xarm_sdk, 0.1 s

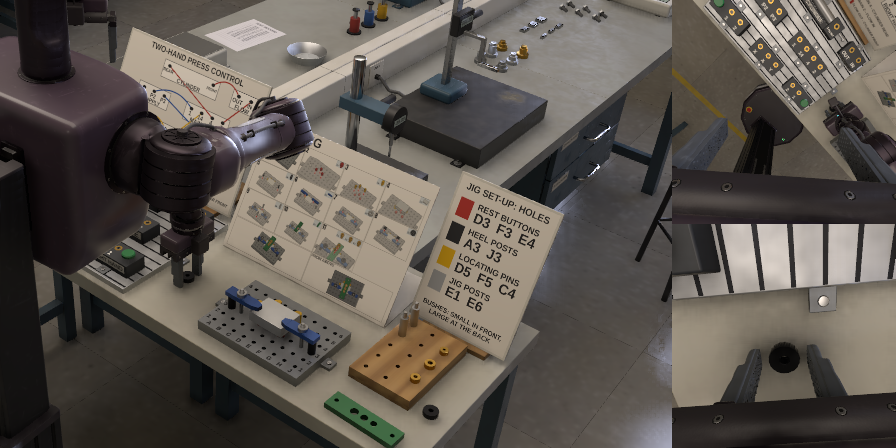R 406 26 16, 0 0 -100, 100 -8 0, 44. L 367 251 453, 0 0 -100, 64 -77 0, 110. Base. Camera -858 -992 1274, 73 39 -57, 52 -85 8
right.set_servo_cartesian([405.9, 26.0, 15.7, -180.0, 0.1, 85.2])
right.set_gripper_position(344)
left.set_servo_cartesian([367.4, 251.0, 453.2, 179.9, 0.0, 39.8])
left.set_gripper_position(850)
base.move(0.0, 0.0, 0.0)

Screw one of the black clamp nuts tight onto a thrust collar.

right.set_servo_cartesian([406.7, 26.0, 16.0, -180.0, 0.1, 85.2])
right.set_gripper_position(150)
left.set_servo_cartesian([367.3, 251.2, 453.2, 179.9, 0.0, 39.8])
base.move(-0.2, 0.0, 0.0)
